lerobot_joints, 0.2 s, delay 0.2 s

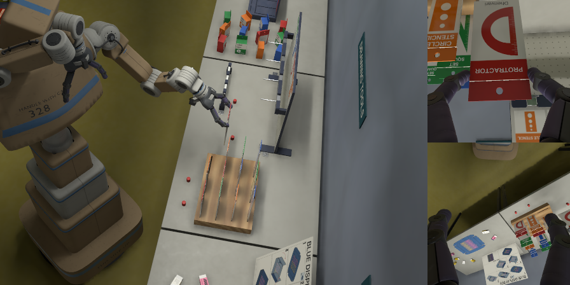R joints 156 -18 -124 50 62 108 -152, 252 49 538, 9 0 -100, 0 100 0, 126, tips 0 -74 146, 0 74 147. L joints 25 23 7 115 -1 -102 -64, 489 489 243, 58 41 -71, -58 81 0, 77, tips 0 47 146, 0 -46 147. Torso joints 577. Base. Camera 1207 -452 1729, -37 45 -82, 70 71 7
{"right_j1.pos": 155.8, "right_j2.pos": -18.4, "right_j3.pos": -123.7, "right_j4.pos": 49.9, "right_j5.pos": 62.1, "right_j6.pos": 107.5, "right_j7.pos": -152.2, "right_grip.pos": 100, "right_thumb_x.pos": 0.0, "right_thumb_y.pos": -74.4, "right_thumb_z.pos": 146.1, "right_index_x.pos": 0.0, "right_index_y.pos": 73.6, "right_index_z.pos": 146.7, "left_j1.pos": 25.3, "left_j2.pos": 23.0, "left_j3.pos": 7.0, "left_j4.pos": 115.2, "left_j5.pos": -0.6, "left_j6.pos": -102.0, "left_j7.pos": -63.8, "left_grip.pos": 61, "left_thumb_x.pos": 0.0, "left_thumb_y.pos": 47.2, "left_thumb_z.pos": 146.0, "left_index_x.pos": 0.0, "left_index_y.pos": -46.1, "left_index_z.pos": 146.9, "t1.pos": 577.3, "forward.pos": 0.0, "left.pos": 0.0, "turn_left.pos": 0.0}

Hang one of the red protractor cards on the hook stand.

{"right_j1.pos": 155.8, "right_j2.pos": -18.3, "right_j3.pos": -123.7, "right_j4.pos": 50.0, "right_j5.pos": 62.1, "right_j6.pos": 107.5, "right_j7.pos": -152.2, "right_grip.pos": 100, "right_thumb_x.pos": 0.0, "right_thumb_y.pos": -74.4, "right_thumb_z.pos": 146.1, "right_index_x.pos": 0.0, "right_index_y.pos": 73.6, "right_index_z.pos": 146.8, "left_j1.pos": 28.0, "left_j2.pos": 18.6, "left_j3.pos": 30.6, "left_j4.pos": 108.9, "left_j5.pos": -1.6, "left_j6.pos": -96.4, "left_j7.pos": -87.9, "left_grip.pos": 49, "left_thumb_x.pos": 0.0, "left_thumb_y.pos": 36.8, "left_thumb_z.pos": 146.1, "left_index_x.pos": 0.0, "left_index_y.pos": -31.1, "left_index_z.pos": 145.9, "t1.pos": 577.3, "forward.pos": -0.2, "left.pos": -0.2, "turn_left.pos": 0.0}
